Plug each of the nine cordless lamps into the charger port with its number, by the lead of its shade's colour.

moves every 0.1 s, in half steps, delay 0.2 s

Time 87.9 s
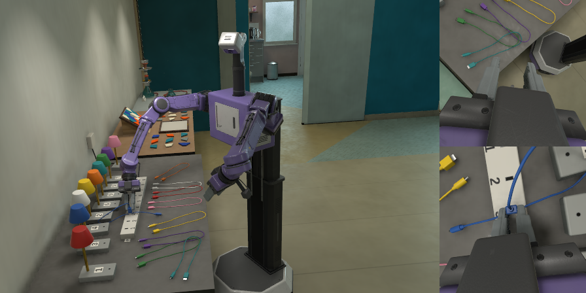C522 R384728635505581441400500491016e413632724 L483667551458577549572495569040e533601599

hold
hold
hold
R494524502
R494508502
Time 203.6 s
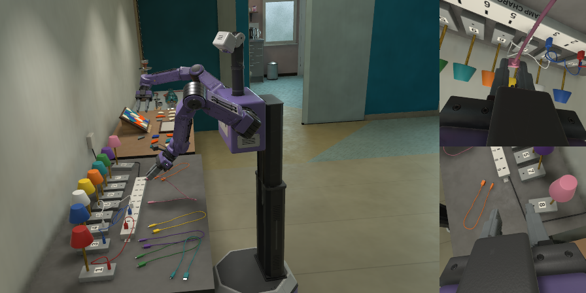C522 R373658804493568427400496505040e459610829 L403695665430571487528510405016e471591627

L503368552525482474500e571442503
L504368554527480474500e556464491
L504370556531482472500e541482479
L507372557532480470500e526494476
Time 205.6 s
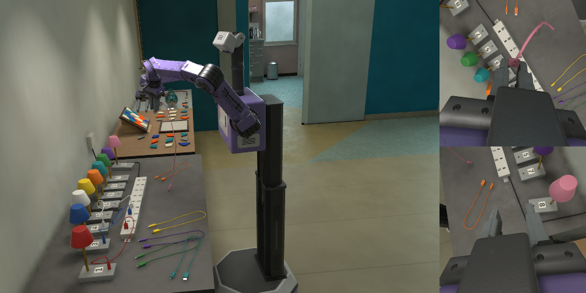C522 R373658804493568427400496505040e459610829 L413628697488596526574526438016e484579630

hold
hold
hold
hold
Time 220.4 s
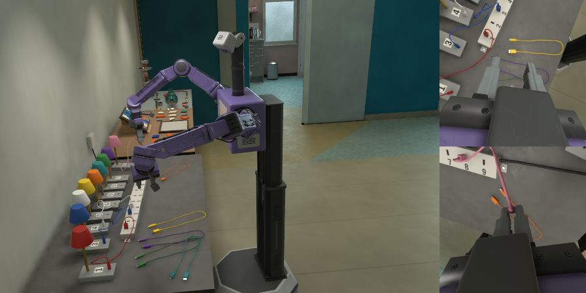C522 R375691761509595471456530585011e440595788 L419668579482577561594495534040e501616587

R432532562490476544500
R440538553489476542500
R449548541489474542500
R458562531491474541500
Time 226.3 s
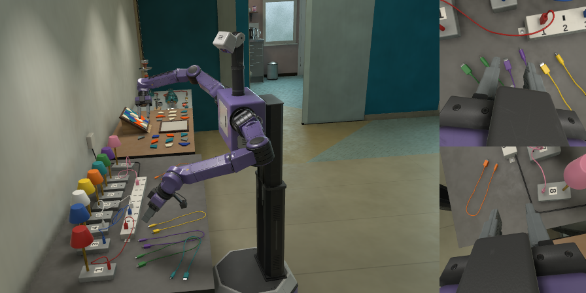C522 R375668804505577437400505498041e454611826 L416707580442581507521507597040e528639581

L495560493505456513500e465474497
L496564495508458516500e465486497
Re498500501 L496564499509464520500e466500499
L496552501508472518500
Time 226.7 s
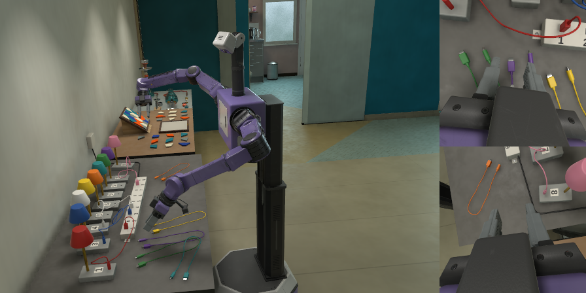C522 R375668805506577436400505496041e453612826 L415718579437577490492506599040e522634581

L499538503507482514500
L498520501
L500508500501494504500
hold
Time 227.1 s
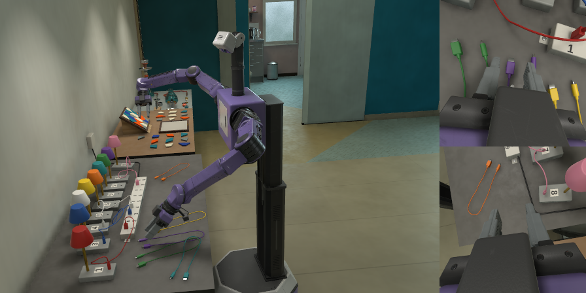C522 R375668804506577436400505496041e453612826 L414725579432572485479500598040e519636581

hold
L502500499500500500500
hold
L500500500
hold
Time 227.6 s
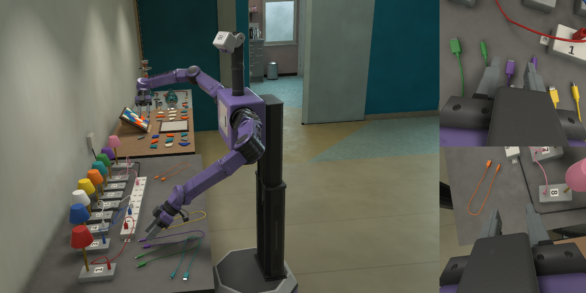C522 R375668804506577436400505496041e453612826 L414726579432572484477500597040e519636581

L497512499502500493491
L493534498504500482500
L490548497506498475500
L489554499506498475500
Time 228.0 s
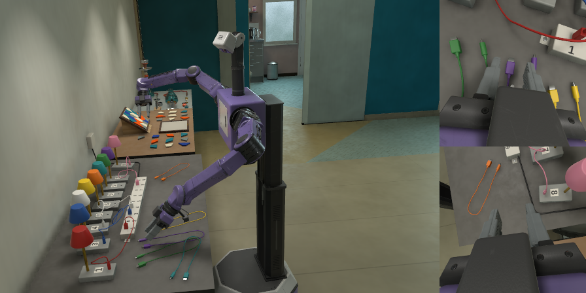C522 R375668804506577436400505496041e453612826 L414726579433572485478500597031e518636581

L493548498504498482500
L498538501
L500524500
hold
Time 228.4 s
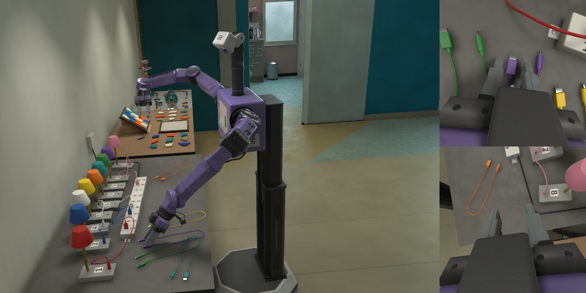C522 R375668804506577436400505496041e453612826 L413734579443581487477500597031e504631583

L502506499
hold
hold
hold
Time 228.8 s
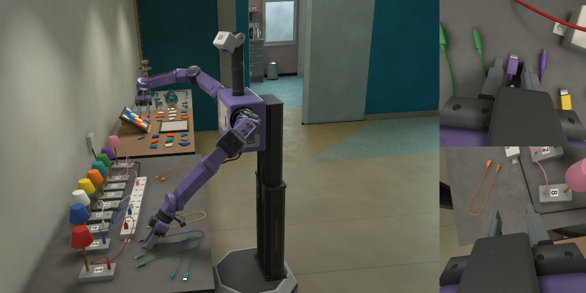C522 R375668804506577436400505496041e453612826 L413737579444582487477500597031e501632583

L500498500500500500469
hold
hold
L500500500
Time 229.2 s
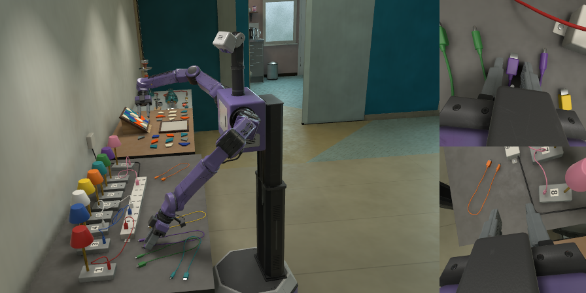C522 R375668804506577436400505496041e453612826 L413737579444582487477500597016e502632583

L500496500
L500478500
L498452501
L496418501501500497500
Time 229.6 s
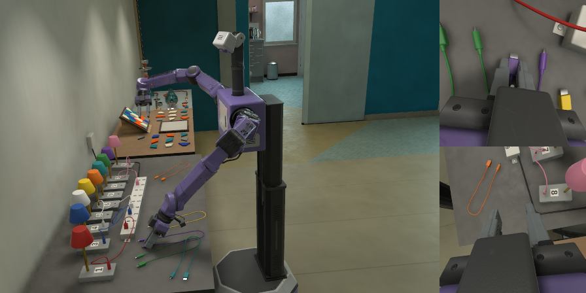C522 R375668804506577436400505496041e453612826 L413737579444582487477500597016e502632583

L492392503502498495500e493394523
L490372501504496492500e482370540
L488364496505494490500e488374544
L487362494505492490500e514404533
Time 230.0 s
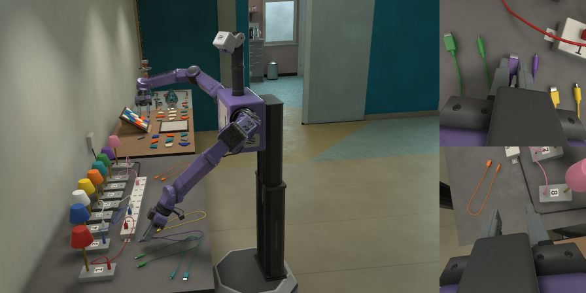C522 R375668804506577436400505496041e453612826 L412724579445583488477499597016e502618586

L487362498507492489500e536440517
L487364500507492489500e543462508
L488364502509494489500
L488364502508494487500
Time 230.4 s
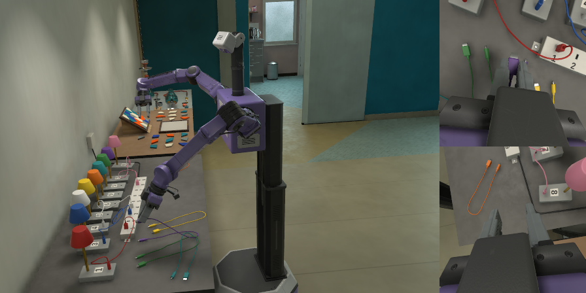C522 R375668805506577436400505496041e453612826 L410702579450586488472498596016e506605590

L487364505508494487500
L487362506508492487500e507464519
L489362506509492489500
L493362505507490491500
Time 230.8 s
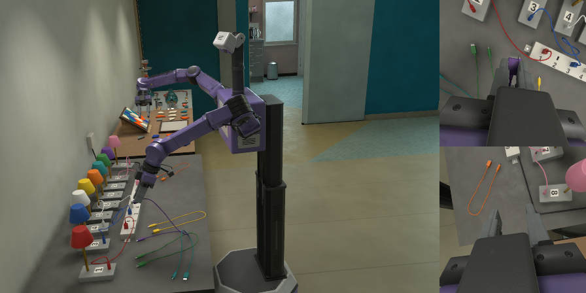C522 R375668804506577436400505496041e453612826 L408680579457590490468496595016e510599592

L495364504507492491500
L498362507507492491500e492462530
L501362508507492491500e488464532
L503364509507492491500e486466532
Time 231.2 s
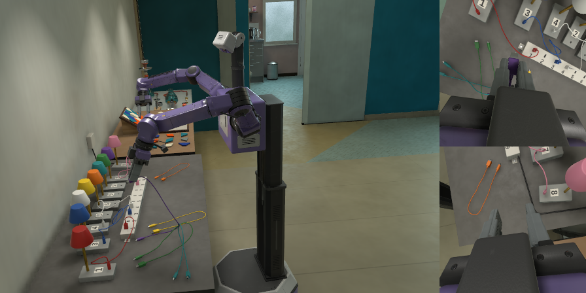C522 R375668804506577436400505496041e453612826 L407660579462592491464494593016e510594595

L507364508508490493500e483466536
L512366511510490492500e481468536
L515364512513490494500
L520366514514488493500
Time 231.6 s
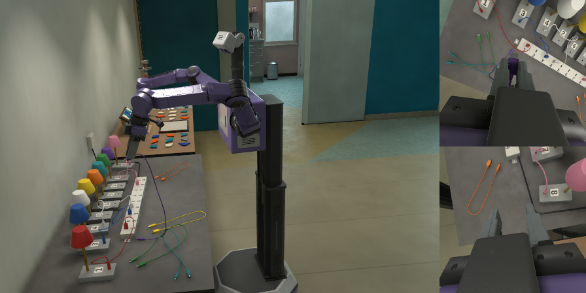C522 R375668804506577436400505496041e453612826 L407637581467594494459491591016e508588601

L524366515515486495500
L531370517521482493500
L538378519525480491500
L541400522530476490500
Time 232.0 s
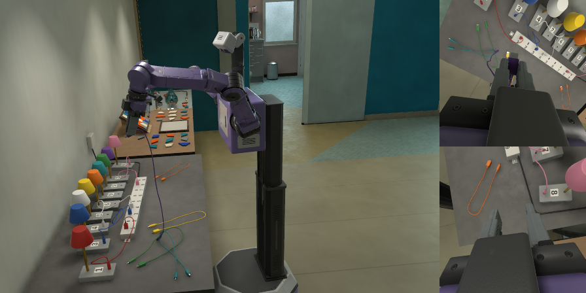C522 R375668804506577436400505496041e453612826 L410615583470595499453486587016e504583607

L540428524532474489500
L534458524531474487500
L527482522528478488500
L516496516518486492500
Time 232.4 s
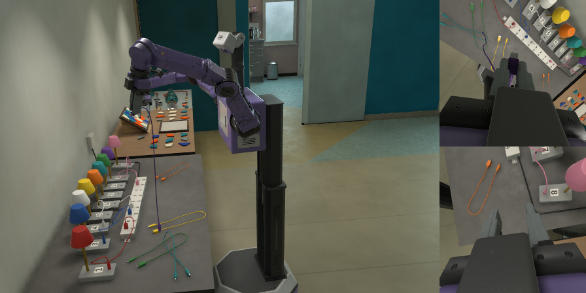C522 R375668805506577436400505496041e453612826 L417597586474596510441476577016e499581613

L510500509
hold
hold
L500500500
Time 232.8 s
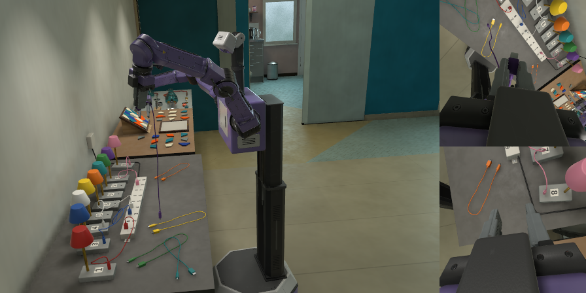C522 R375668804506577436400505496041e453612826 L420595589478595520433470568016e498581613

hold
hold
hold
hold
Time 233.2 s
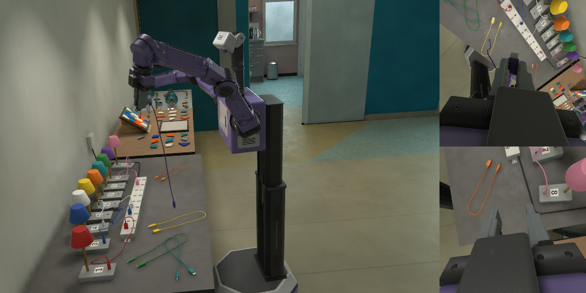C522 R375668804506577436400505496041e453612826 L420595589478595520432470567016e498581613

hold
hold
hold
hold
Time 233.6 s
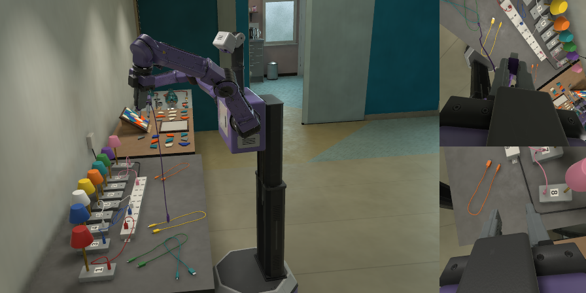C522 R375668804506577436400505496041e453612826 L420595589478595520433470568016e498581613

hold
hold
hold
hold
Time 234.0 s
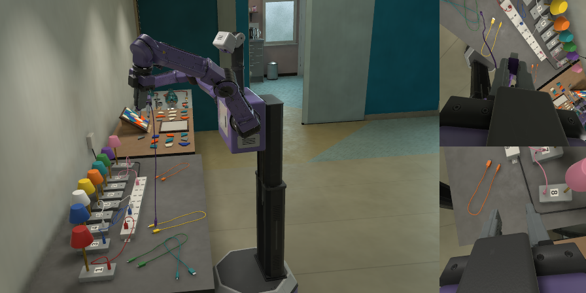C522 R375668804506577436400505496041e453612826 L420595589478595520433470568016e498581613

hold
hold
hold
hold
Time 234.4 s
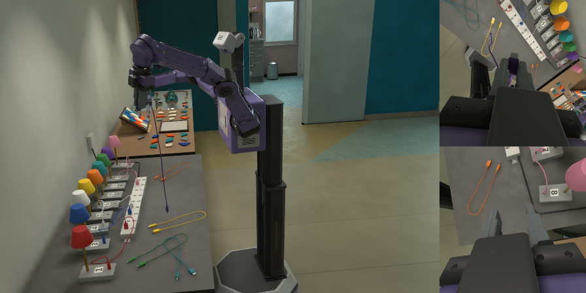C522 R375668804506577436400505496041e453612826 L420595589478595520433470568016e498581613

hold
hold
hold
hold
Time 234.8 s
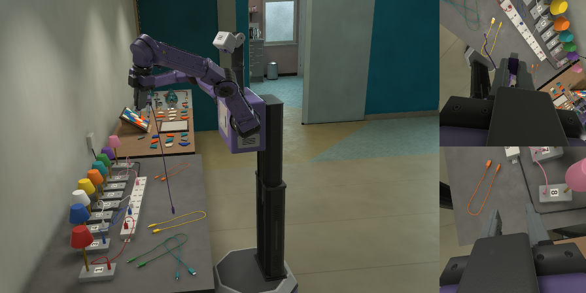C522 R375668804506577436400505496041e453612826 L420595589478595520433470568016e498581613

hold
hold
hold
hold
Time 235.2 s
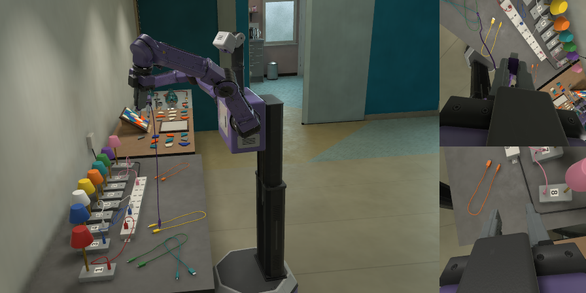C522 R375668804506577436400505496041e453612826 L420595589478595520433470568016e498581613

hold
hold
hold
hold
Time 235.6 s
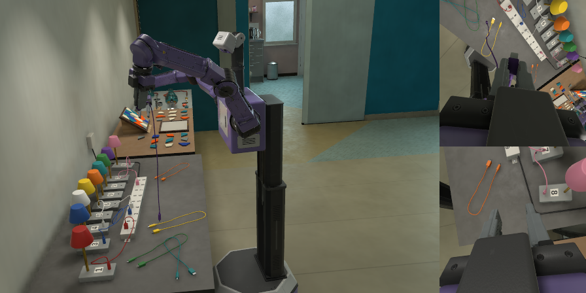C522 R375668804506577436400505496041e453612826 L420595589478595520433470568016e498581613

hold
hold
hold
hold
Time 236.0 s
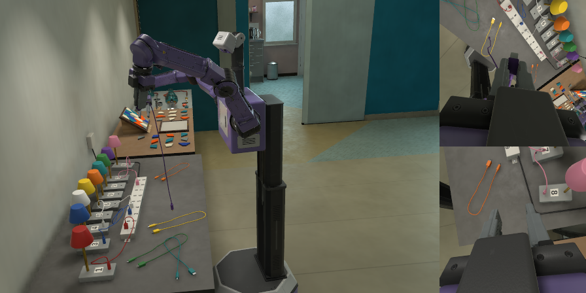C522 R375668804506577436400505496041e453612826 L420595589478595520433470568016e498581613

hold
hold
hold
hold
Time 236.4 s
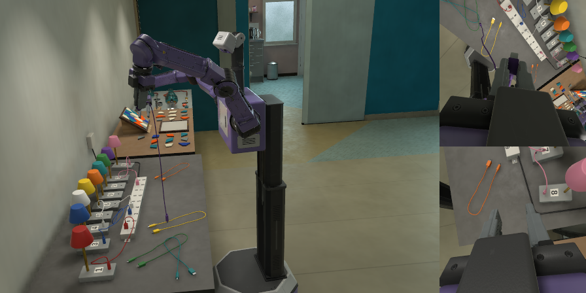C522 R375668804506577436400505496041e453612826 L420595589478595520433470568016e498581613

hold
hold
hold
hold
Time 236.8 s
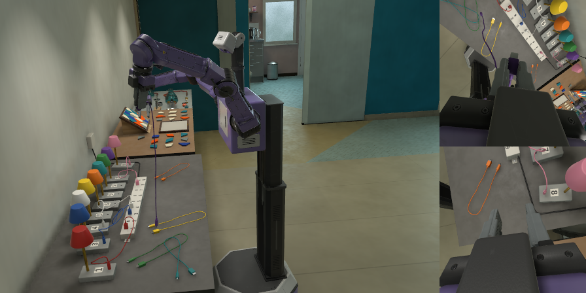C522 R375668804506577436400505496041e453612826 L420595589478595520433470568016e498581613

hold
hold
hold
hold
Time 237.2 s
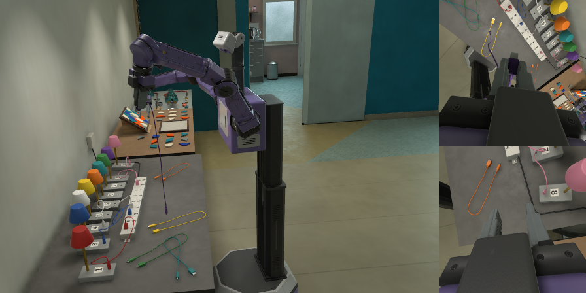C522 R375668804506577436400505496041e453612826 L420595589478595520433470568016e498581613

hold
hold
hold
hold
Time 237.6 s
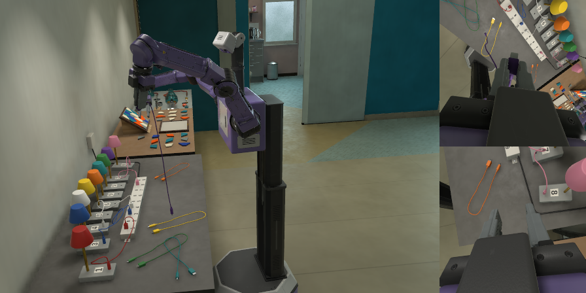C522 R375668804506577436400505496041e453612826 L420595589478595520433470568016e498581613

hold
hold
hold
hold
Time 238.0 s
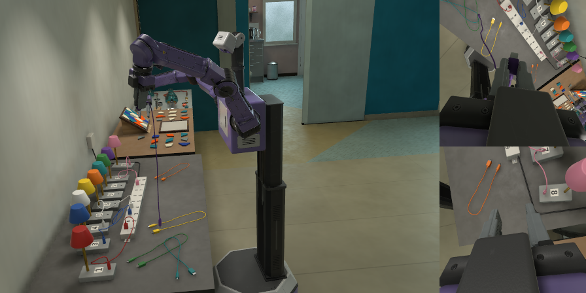C522 R375668804506577436400505496041e453612826 L420595589478595520433470568016e498581613

hold
hold
hold
hold
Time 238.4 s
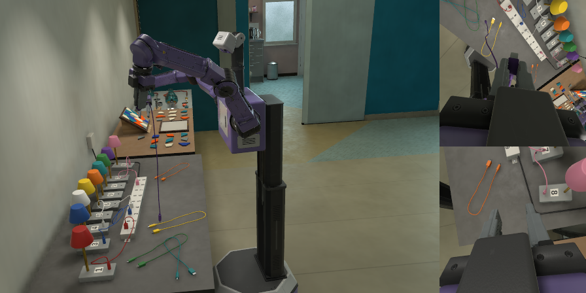C522 R375668804506577436400505496041e453612826 L420595589478595520433470568016e498581613

hold
hold
hold
hold
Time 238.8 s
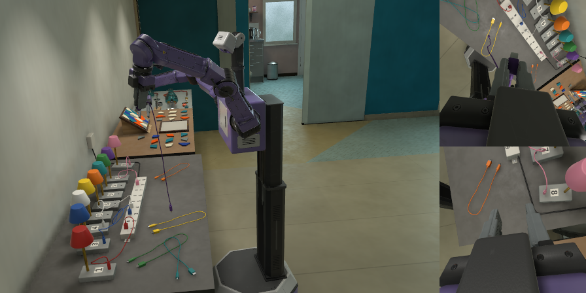C522 R375668804506577436400505496041e453612826 L420595589478595520433470568016e498581613

hold
hold
hold
hold
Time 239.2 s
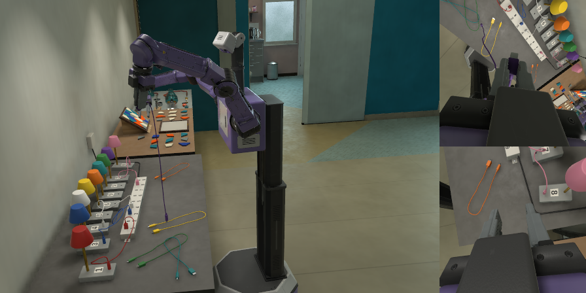C522 R375668804506577436400505496041e453612826 L420595589478595520433470568016e498581613

hold
hold
hold
hold
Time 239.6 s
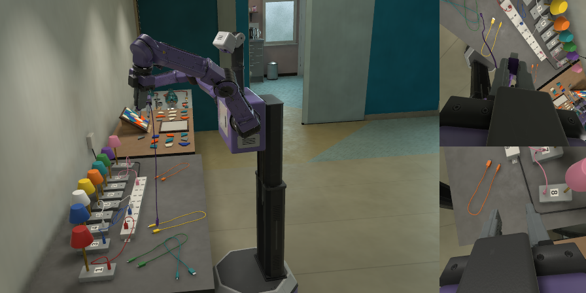C522 R375668804506577436400505496041e453612826 L420595589478595520433470568016e498581613

hold
hold
hold
hold
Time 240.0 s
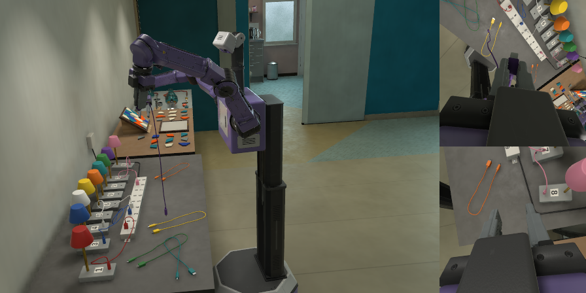C522 R375668804506577436400505496041e453612826 L420595589478595520433470568016e498581613

hold
hold
hold
hold
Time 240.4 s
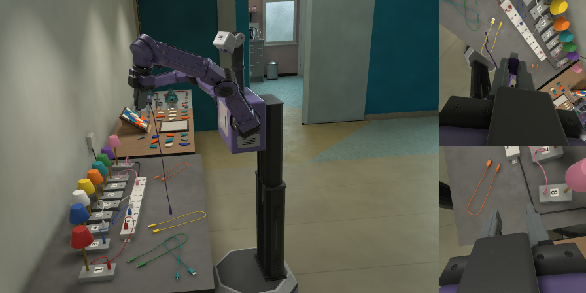C522 R375668804506577436400505496041e453612826 L420595589478595520433470568016e498581613

hold
hold
hold
hold
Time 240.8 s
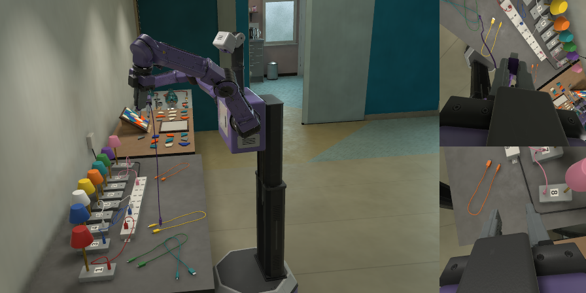C522 R375668804506577436400505496041e453612826 L420595589478595520433470568016e498581613

hold
hold
hold
hold
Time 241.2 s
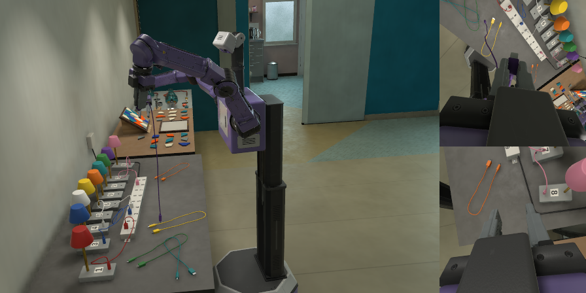C522 R375668804506577436400505496041e453612826 L420595589478595520433470568016e498581613

hold
hold
hold
hold
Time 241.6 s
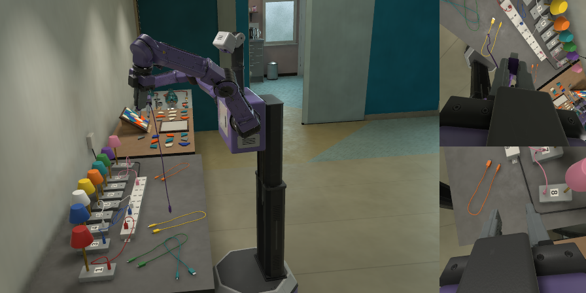C522 R375668804506577436400505496041e453612826 L420595589478595520433470568016e498581613

hold
hold
hold
hold
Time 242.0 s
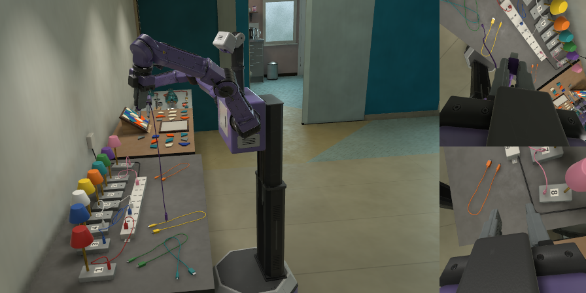C522 R375668804506577436400505496041e453612826 L420595589478595520433470568016e498581613

hold
hold
hold
hold
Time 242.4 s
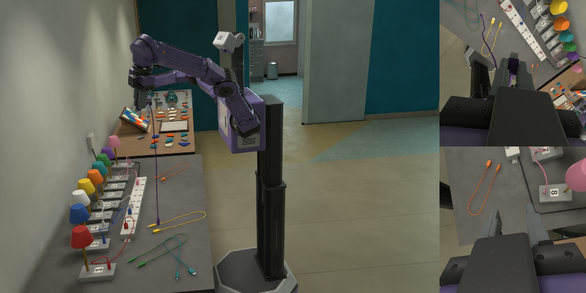C522 R375668804506577436400505496041e453612826 L420595589478595520433470568016e498581613

hold
hold
hold
hold
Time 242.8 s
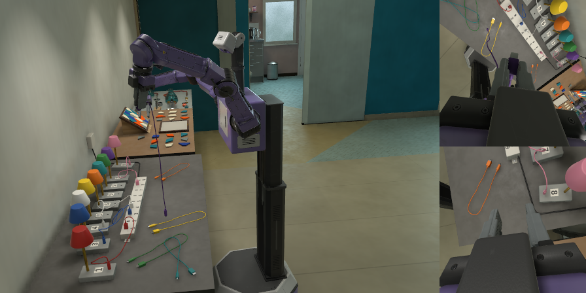C522 R375668804506577436400505496041e453612826 L420595589478595520433470568016e498581613

hold
hold
hold
hold
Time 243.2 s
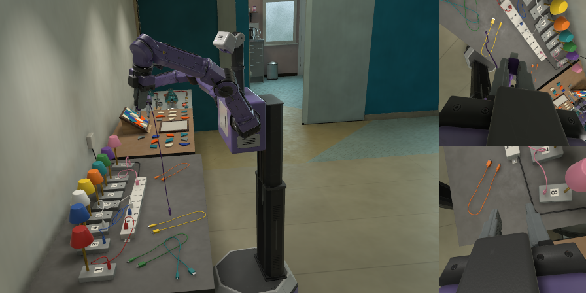C522 R375668804506577436400505496041e453612826 L420595589478595520433470568016e498581613

hold
hold
hold
hold
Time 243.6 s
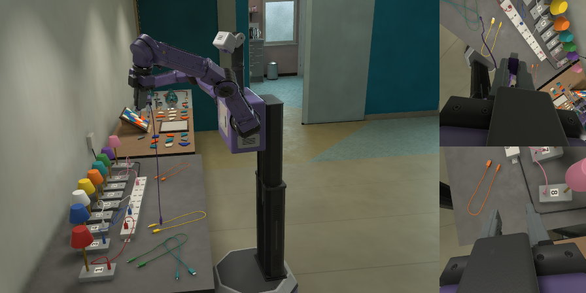C522 R375668804506577436400505496041e453612826 L420595589478595520433470568016e498581613

hold
hold
hold
hold
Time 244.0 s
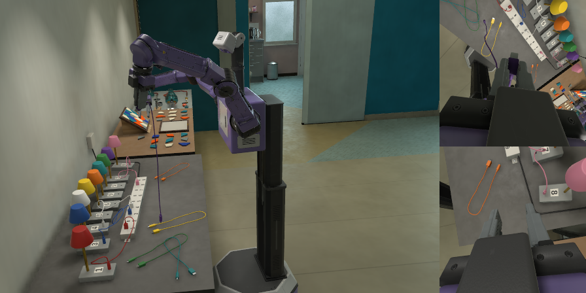C522 R375668804506577436400505496041e453612826 L420595589478595520433470568016e498581613

hold
hold
hold
hold
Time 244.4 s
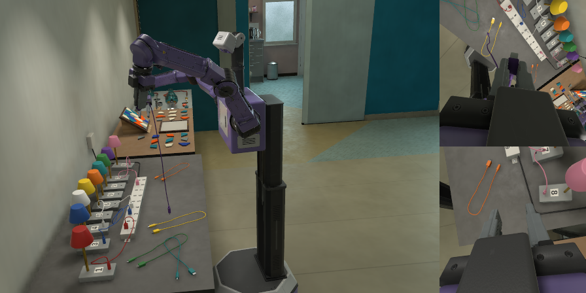C522 R375668804506577436400505496041e453612826 L420595589478595520433470568016e498581613

hold
hold
hold
hold
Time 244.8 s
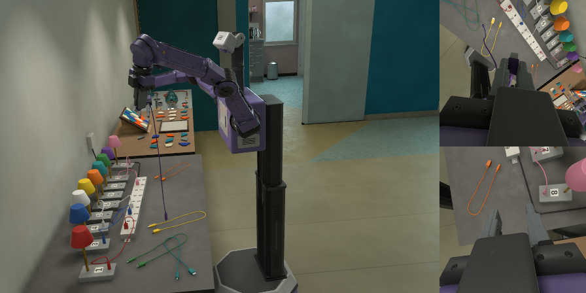C522 R375668804506577436400505496041e453612826 L420595589478595520433470568016e498581613

hold
hold
hold
hold
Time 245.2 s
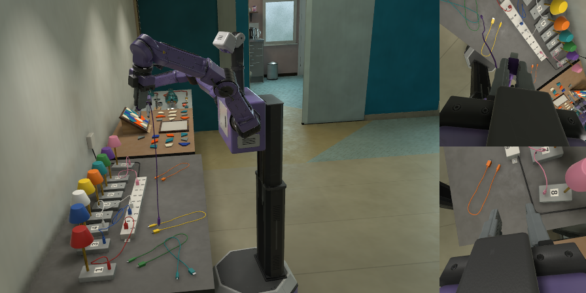C522 R375668804506577436400505496041e453612826 L420595589478595520433470568016e498581613

hold
hold
hold
hold
